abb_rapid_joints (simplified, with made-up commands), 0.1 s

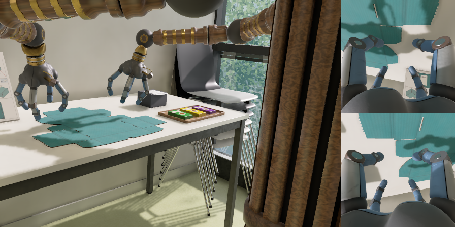R joints 41 82 -95 82 83 -66 -4, 839 -198 827, 21 21 -96, 67 68 29, 109, tips 0 -64 179, 65 0 179, 0 64 179, -65 0 179. L joints 40 82 -96 82 83 -66 -2, 837 190 827, 21 -21 -96, -68 68 -29, 109, tips 0 65 178, 64 0 179, 0 -64 179, -64 0 179. Torso joints 246. Base. Camera -318 714 1128, 66 -71 -24, -72 -70 6
T_ROB_R: MoveAbsJ [40.8,81.6,-95.4,81.8,83.1,-66.3,-3.8], v10, fine, tool0;
T_ROB_R: g_MoveTo 108.9;
T_ROB_R: Set_thumb [0.0,-64.3,179.1];
T_ROB_R: Set_index [64.6,0.0,179.1];
T_ROB_R: Set_middle [0.0,64.2,179.0];
T_ROB_R: Set_ring [-64.6,0.0,179.1];
T_ROB_L: MoveAbsJ [40.2,81.8,-95.7,82.0,83.2,-66.1,-2.5], v10, fine, tool0;
T_ROB_L: g_MoveTo 109.4;
T_ROB_L: Set_thumb [0.0,64.7,178.5];
T_ROB_L: Set_index [64.4,0.0,178.6];
T_ROB_L: Set_middle [0.2,-64.2,178.6];
T_ROB_L: Set_ring [-64.2,-0.2,178.6];
Set_torso [245.8];
Set_base [0.0,0.0,0.0];

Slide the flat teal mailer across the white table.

T_ROB_R: MoveAbsJ [40.6,80.5,-95.7,81.2,82.3,-65.8,-4.1], v50, fine, tool0;
T_ROB_R: g_MoveTo 109.4;
T_ROB_R: Set_thumb [0.0,-64.6,179.1];
T_ROB_R: Set_index [65.1,0.0,179.3];
T_ROB_R: Set_middle [0.0,65.1,179.3];
T_ROB_R: Set_ring [-65.1,0.0,179.3];
T_ROB_L: MoveAbsJ [40.0,80.7,-96.1,81.3,82.3,-65.5,-2.8], v50, fine, tool0;
T_ROB_L: g_MoveTo 109.7;
T_ROB_L: Set_thumb [0.0,65.0,178.5];
T_ROB_L: Set_index [64.7,0.0,178.7];
T_ROB_L: Set_middle [0.2,-64.6,178.6];
T_ROB_L: Set_ring [-64.5,-0.2,178.6];
